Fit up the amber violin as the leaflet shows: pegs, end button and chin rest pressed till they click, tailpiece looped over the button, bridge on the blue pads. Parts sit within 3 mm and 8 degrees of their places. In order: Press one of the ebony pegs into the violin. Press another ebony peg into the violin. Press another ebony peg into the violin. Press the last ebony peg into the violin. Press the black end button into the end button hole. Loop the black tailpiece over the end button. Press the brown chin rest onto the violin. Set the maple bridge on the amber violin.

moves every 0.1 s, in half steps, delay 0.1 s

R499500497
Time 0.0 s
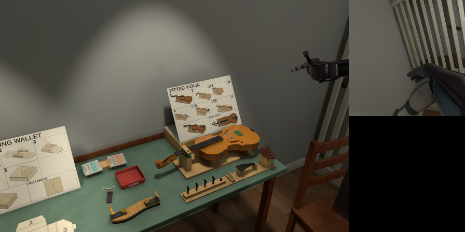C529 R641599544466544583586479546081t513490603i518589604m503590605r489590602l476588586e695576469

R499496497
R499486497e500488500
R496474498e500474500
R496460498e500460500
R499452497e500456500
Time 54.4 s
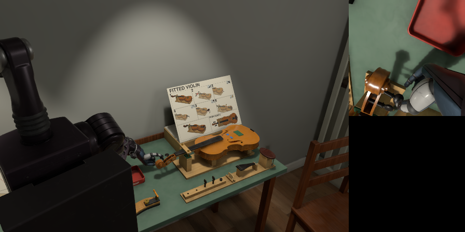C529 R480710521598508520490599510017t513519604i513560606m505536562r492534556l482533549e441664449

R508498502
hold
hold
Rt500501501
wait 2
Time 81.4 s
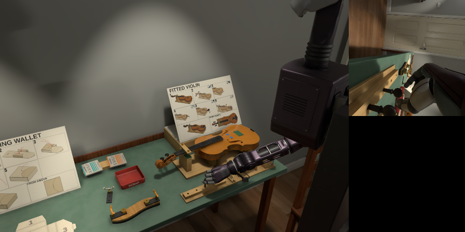C529 R534712484432559543439486422016t512519605i513559606m506537562r492533556l482533550e635655491

hold
hold
R498500499
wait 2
Rt501506500i500494500
R500500500
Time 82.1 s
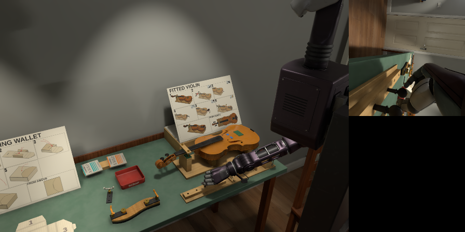C529 R534713484432559543439486422016t512520605i513559606m506537562r492533556l482533550e634655491

Ri500493500
Rt500504500i501493500
Rt500504500i501493500
Rt500504500i501493500
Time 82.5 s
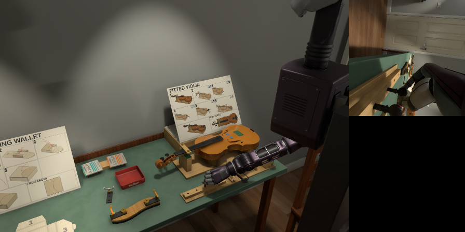C529 R534713484432559543439486422005t513526605i513550606m506537562r492533556l482533550e634655491

Rt500505500i501493499
Rt500505500
Rt500503499
Rt501507497i501492497m500500498r500501498l500500498
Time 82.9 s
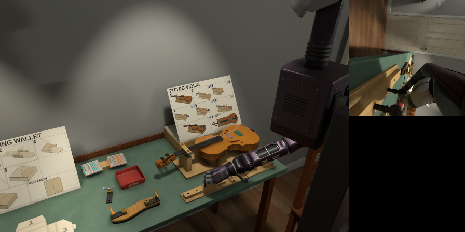C529 R534713484432559543439486422000t513529605i514545606m506537562r492533556l482533550e634655491

Rm500500497r500500497
Rt501508498l500500498
Ri501493498m500500497r500500498l500500498
hold
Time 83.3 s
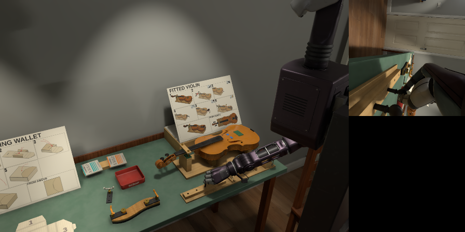C529 R534713484432559543439486422000t513529605i514544605m506537560r492534553l482533548e634655491

Rm500500497r500500498l500500498
hold
R498496499
R498490499
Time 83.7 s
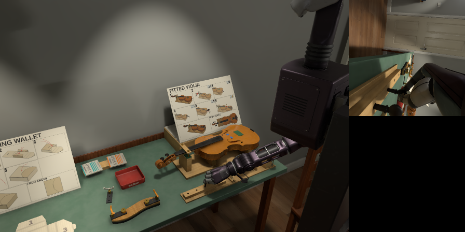C529 R534712484432559543439486422000t513529605i514544606m506537556r492533551l482533546e634655491

R498482499m500500499r500501499l500501499
R498472499
R498464499
R495462502507496499500
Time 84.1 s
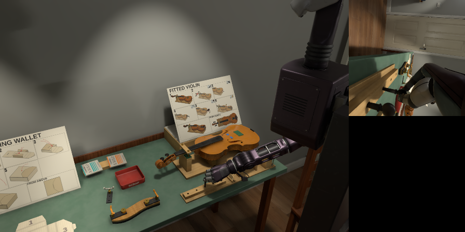C529 R534708484432559543439486422000t513529605i514544606m506537556r492534550l482534545e636654493

R489466504517492497500
R480476508528486494500
R472490511536482491500
R470500512544480488500
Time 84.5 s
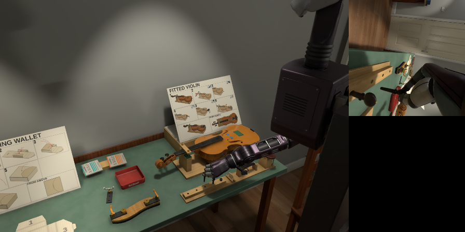C529 R532702486430555546444499417000t513529605i514544606m506537556r492534550l482534545e633652499

R467506513546478487500
R467506513548478488500
R469506514548478488500
R470506512546478487500e447486521
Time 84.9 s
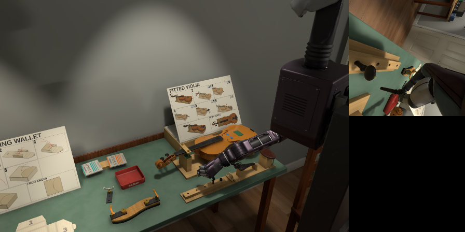C529 R525703489426543552460534415000t513529605i514544606m506537556r492534550l482534545e623649505

R469506514547476485500e446484520
R467506513546476487500e446482516
R468506511547474490500e446480514
R467504508546472493500
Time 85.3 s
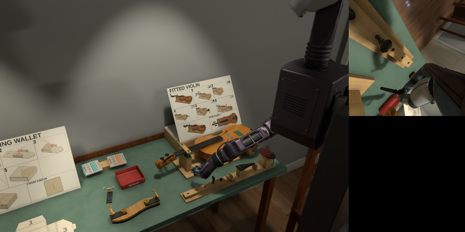C529 R519704491422534552475560424000t513529605i514544606m506537556r492534550l482534545e612646508

R468504506545472495500
R466504506544470497500
R465504503544468497500
R465502503543466499500
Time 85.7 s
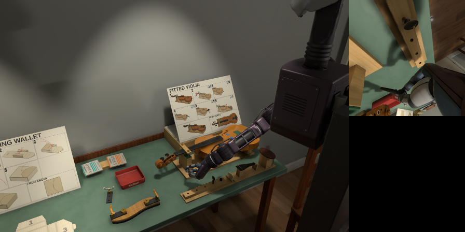C529 R512704493412521544491582443000t513529605i514544606m506537556r492534550l482534545e603643509

R465502503543466499500
R467502504541468498500
R466502506539468497500
R469502509537472498500
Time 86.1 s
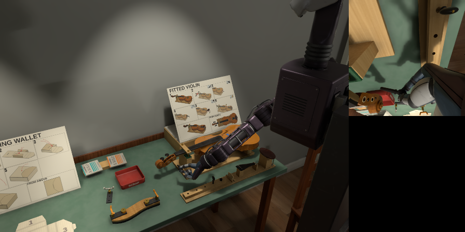C529 R505704493404511527502595469000t513529605i514544606m506537556r492534550l482534545e594639509

R473504509530478499500
R480504508518486500500
R487504509509492500500
R493502505
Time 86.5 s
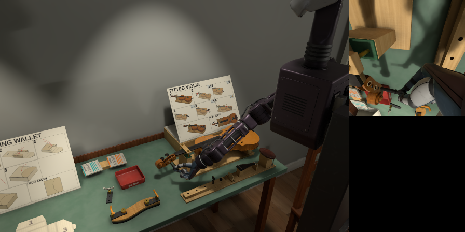C529 R500705495401507514505599487000t513529605i514544606m506537556r492534550l482534545e590637507

R499502502501500498500
R500500500
hold
hold
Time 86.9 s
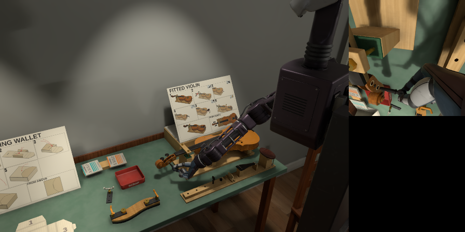C529 R499705496401508514506599487000t513529605i514544606m506537556r492534550l482534545e589637507

hold
hold
R501500498
R502500496
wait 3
R500500500504502502500
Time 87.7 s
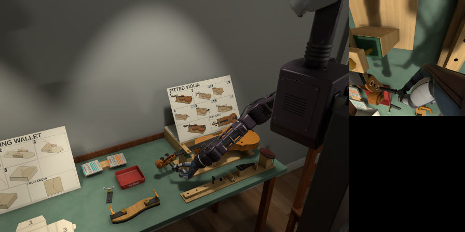C529 R499705496401508515506599487000t513529605i514544606m506537556r492534550l482534545e589637507

R498502499506502501500
R496502498508504502500
R496502500
R497500501504502502500
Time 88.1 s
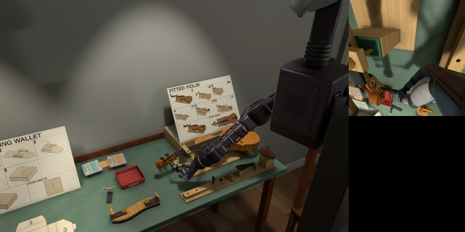C529 R499706496402506517505599491000t513529605i514544606m506537556r492534550l482534545e589638505

R498500504
R499500502
hold
hold
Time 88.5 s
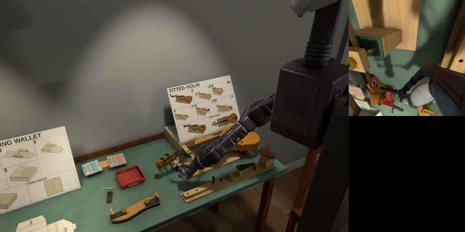C529 R499706496402506517504600492000t513529605i514544606m506537556r492534550l482534545e589638505

R499500497501500498500
R498500499
R496498503501500498500
R496498504501500498500
R496498504
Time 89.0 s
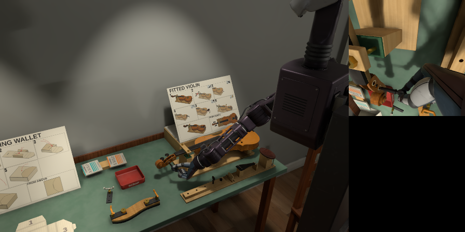C529 R498706497402507517506600492000t513529605i514544606m506537556r492534550l482534545e588637505

R496500504
hold
hold
hold
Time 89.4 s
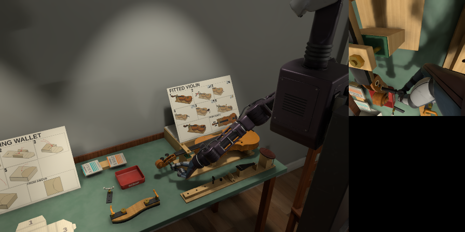C529 R498706498402507517506600492000t513529605i514544606m506537556r492534550l482534545e587637505

R500498500t503517494i503486495m500500501
R499498502t504528487i505475487
R497498505t505535480i505467479m500500499r500501499l500500499
R495496506i501467478r500501498
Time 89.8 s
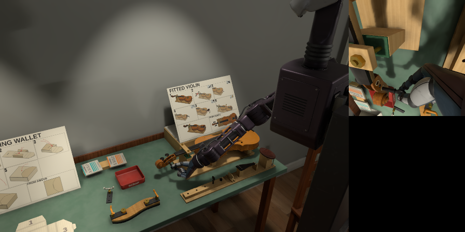C529 R497706498402507517506600492000t511531604i516543606m506537556r492535550l482534545e587637505

R495496506t508535480m500500498l500501498
R495496506m500501498r499501498
R495496511i507467479
R493496514
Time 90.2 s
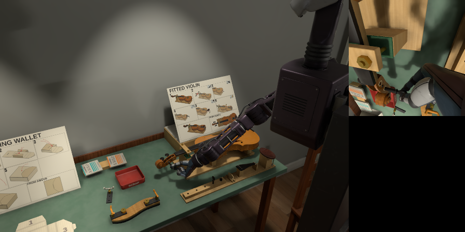C529 R497705499402507517506599492000t511531604i514543606m506537554r492536548l482535543e587636505

R492498521
R491498522
R492496525
R490496529t511535479m500500499
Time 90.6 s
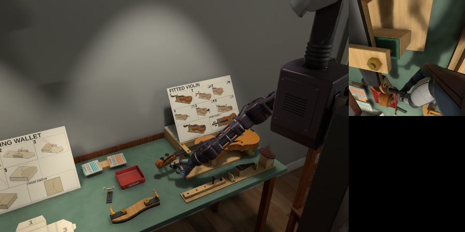C529 R496705501402507516506599492000t510531604i514543606m506538553r491536547l481535543e586636506

R489496530
R488498530
Rt507531482i508464476
R494498517
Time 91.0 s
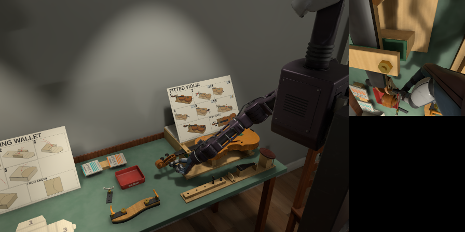C529 R495705504402507516506599491000t509533603i514545606m506538552r491536547l481535543e586635505

hold
R496498513
R497498505
R499498497
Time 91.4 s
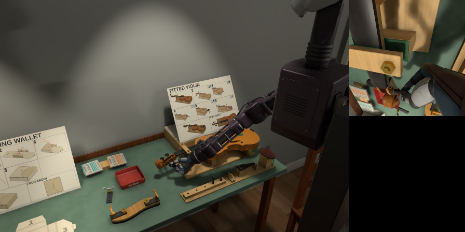C529 R495705504402508517506599492000t508533603i514545606m506538552r491536547l481535543e586635506

R499498493t509530483
R499498488
R499498488
hold
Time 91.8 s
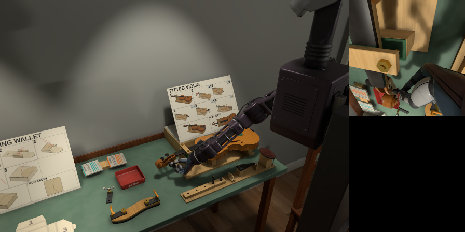C529 R495705503402507518506599492000t510532604i514545606m506538552r491536547l481535543e586635505

hold
R502498496500500500500
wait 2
R500498496
Rt506527486i507468481
R502498492t502512496i502485495
R503498490t500499500i500501500
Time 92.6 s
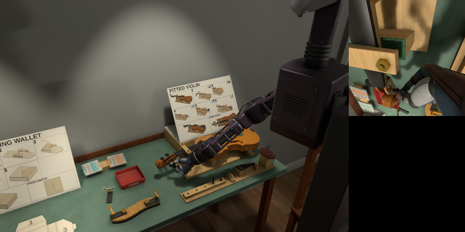C529 R495705503402508518506599492000t510532604i514545606m506538552r491536547l481535543e586635505

Rt500497500i500503500
Rt500496499i500505500
Rt501487500i499515499m500499504r500500501l500499502
R501500498t502489501i499515498m500499506r501497503
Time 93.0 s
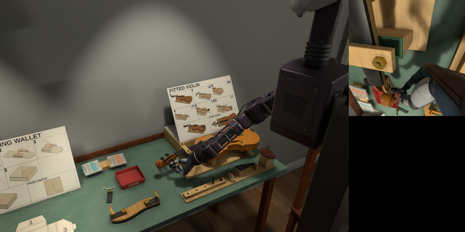C529 R496705502402507517506599492005t510526604i514551606m506538553r491536547l481535543e586635505

Rt502493501i499510499m500499504r500498505l501498505
Ri499502500m500500505r500499503l500500503
Ri500498501m500500505r500500502l500500503
Rr500500502
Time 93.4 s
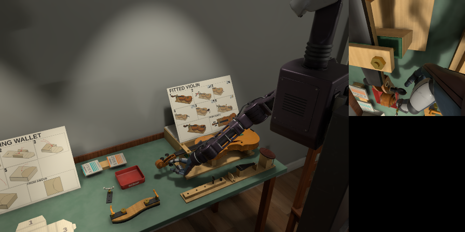C529 R496705502402507518506599492017t512519605i512561605m506536559r491534552l482534547e586636505

R509496495
R518494491r500500502l501500501
R531490486r500500502
R539488484497502501500
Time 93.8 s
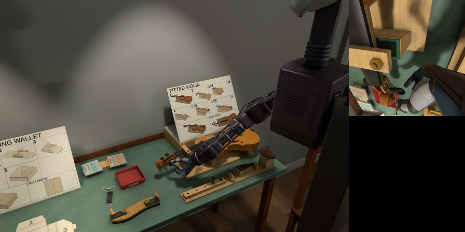C529 R498704501402508518506599492016t512519605i513559606m506537562r492534554l482534549e589636508

R543486481488508501500l500499501
R542488478479514501500r500500501
R537494478470520501500
R529498481463526502500
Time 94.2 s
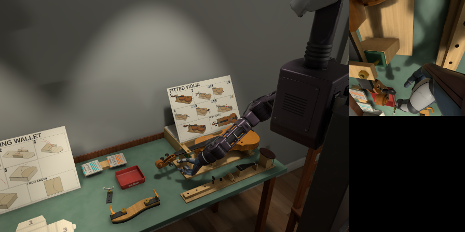C529 R507702497404510525505598479016t512519605i513559606m506537562r492534555l482533550e596637513

R525500481458530504500
R525498481456532503500
R525498481458530504500
R524500483459530502500
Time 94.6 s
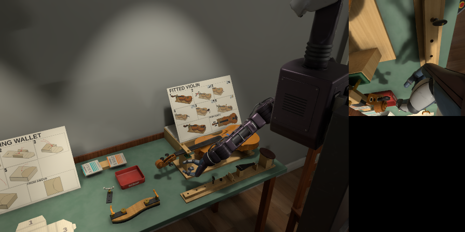C529 R512702495410517539497589454016t512519605i513559606m506537562r492534556l482533550e603641512

R524500483459528502500
R526498484458530504500
R531498486455528505500
R537498487454528507500
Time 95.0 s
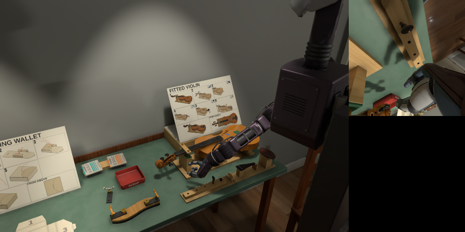C529 R517702492418528550484572433016t512519605i513559606m506537562r492534556l482533550e611645510

R546498489453526510500
R550496489454524513500
R551496492456522512500
R549498491456520512500
